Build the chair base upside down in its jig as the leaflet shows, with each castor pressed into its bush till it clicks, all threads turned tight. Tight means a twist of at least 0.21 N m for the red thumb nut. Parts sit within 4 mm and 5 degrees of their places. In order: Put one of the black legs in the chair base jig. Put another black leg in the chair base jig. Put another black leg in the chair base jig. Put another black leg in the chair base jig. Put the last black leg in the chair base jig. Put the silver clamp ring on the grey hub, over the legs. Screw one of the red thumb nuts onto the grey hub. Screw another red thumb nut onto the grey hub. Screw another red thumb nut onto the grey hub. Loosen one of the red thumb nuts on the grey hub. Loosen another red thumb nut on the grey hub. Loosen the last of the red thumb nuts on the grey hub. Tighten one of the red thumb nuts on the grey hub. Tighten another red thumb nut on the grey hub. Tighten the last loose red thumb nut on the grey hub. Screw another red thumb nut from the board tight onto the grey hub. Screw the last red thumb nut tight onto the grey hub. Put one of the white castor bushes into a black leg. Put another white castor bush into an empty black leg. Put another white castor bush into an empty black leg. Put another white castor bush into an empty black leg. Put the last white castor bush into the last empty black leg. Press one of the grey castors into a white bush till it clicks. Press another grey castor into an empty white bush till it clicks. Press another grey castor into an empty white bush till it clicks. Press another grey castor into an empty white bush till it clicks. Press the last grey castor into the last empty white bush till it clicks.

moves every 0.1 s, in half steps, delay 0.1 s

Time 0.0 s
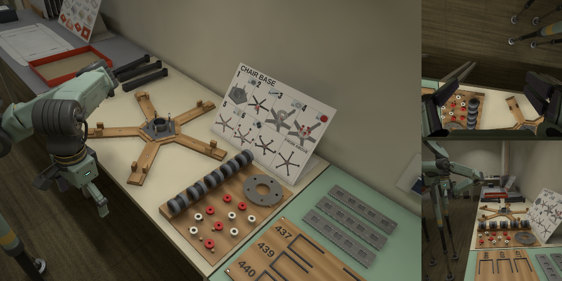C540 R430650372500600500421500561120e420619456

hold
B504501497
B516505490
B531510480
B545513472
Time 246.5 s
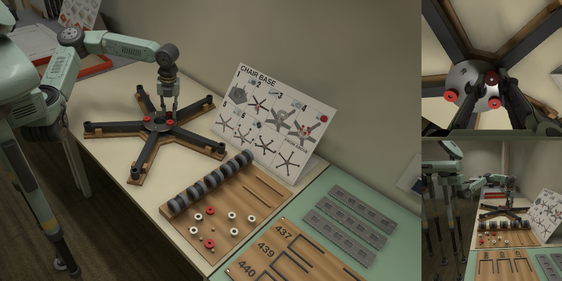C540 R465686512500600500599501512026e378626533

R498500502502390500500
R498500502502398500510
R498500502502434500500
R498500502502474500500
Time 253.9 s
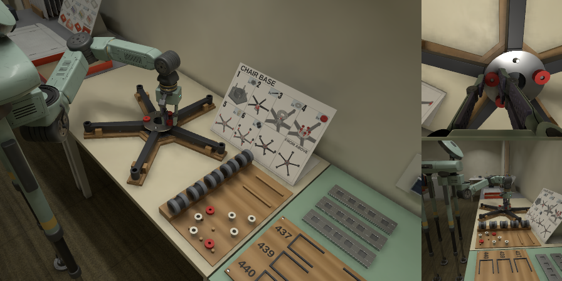C540 R467686498501600500402500521026e384632534

hold
hold
R498500496498498500500
hold
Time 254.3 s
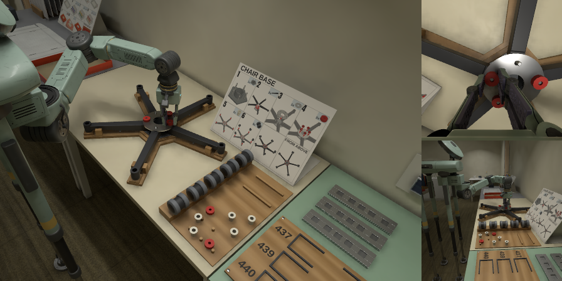C540 R467686498500600501400500510026e384631534

R498500496498492500500
R498500496498478500500
R500500496498466500500
R499500494498460500500
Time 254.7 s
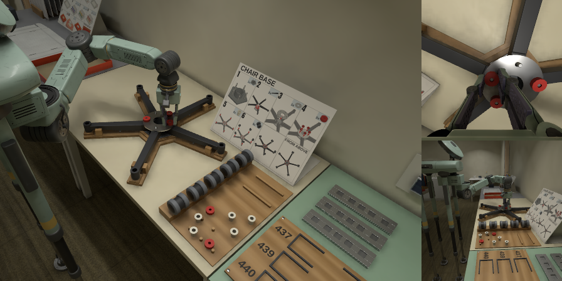C540 R467686498500600501400500502026e384631534

R499500494498458500500
R500500496498458500500
R500500498500458500500
R498500498500462500500
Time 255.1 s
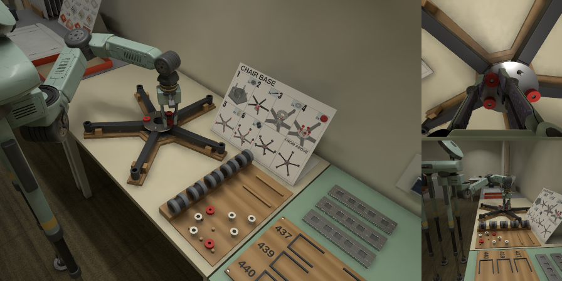C540 R467686498500600500403500475026e384628533

R498500498500462500500
R498500498498462500500
R498500498498460500500e498496498
R498500498498460500500e502512504
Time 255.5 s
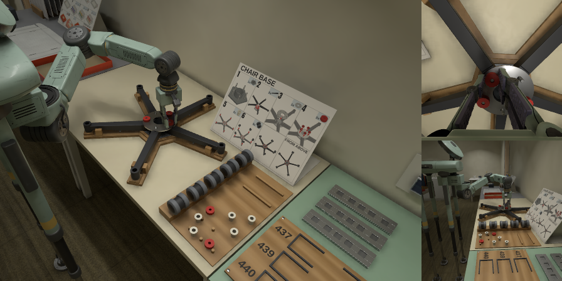C540 R467686498500600500413500451026e383625532

R498500496500468500500e503522508
R500500496500482500500
hold
hold
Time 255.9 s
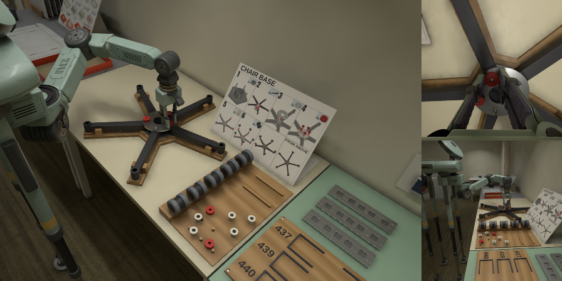C540 R467686498500600501423501437026e384628533

R500500496498484500500
R500500496498470500500
R500500496498462500500
R502498496500462500500
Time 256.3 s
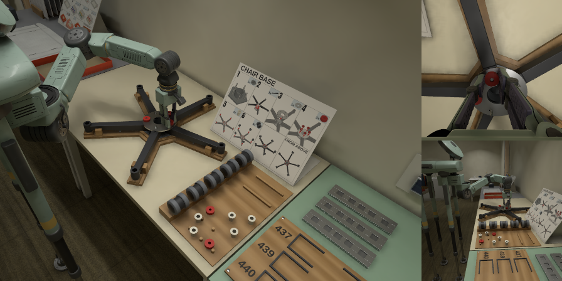C540 R467686498500600501431500427026e384627533

R502498496500460500500
R502498496498458498500
R502498496498458498500e498504502
R502498498498458498500e503518506
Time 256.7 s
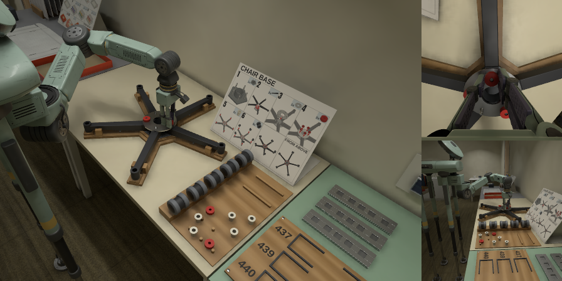C540 R467686498499600501448500414026e383625532

R502498498500458500500
R502498498500460498500e500502500
R502500498500460498500
R502498498500460498500
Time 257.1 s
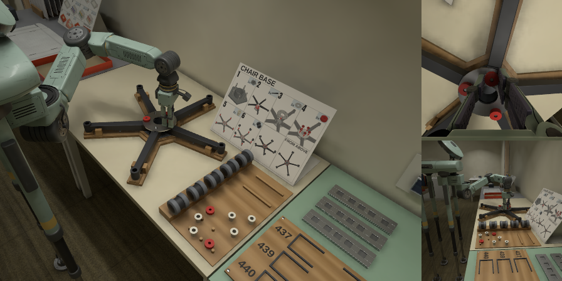C540 R467686498500600501476500403026e383626532

R502500498500460500500
R502500498500460500500e500504502
R502500498500460498500e503518506
R502500498500460498500
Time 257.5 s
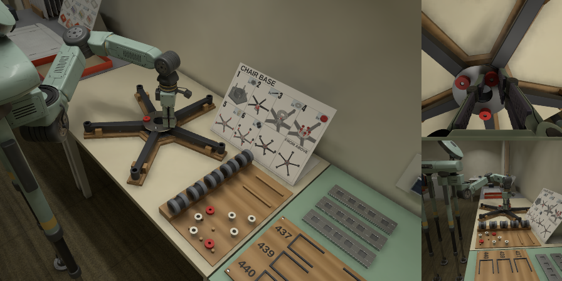C540 R467686498499600500502500400026e383625532

R502500498500460498500
R502500500500462500500
R502500500500462500500
R502500500500464498500
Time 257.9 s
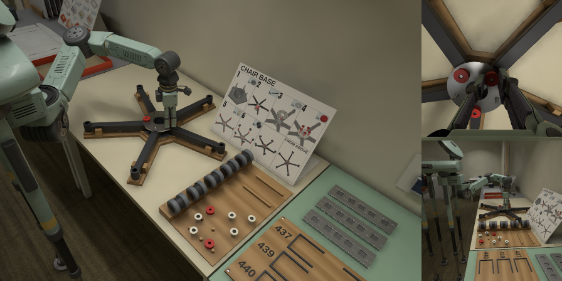C540 R467686498499600500525501403026e384625532

R502500500500476498500
hold
hold
R502500500500484498500e503522508
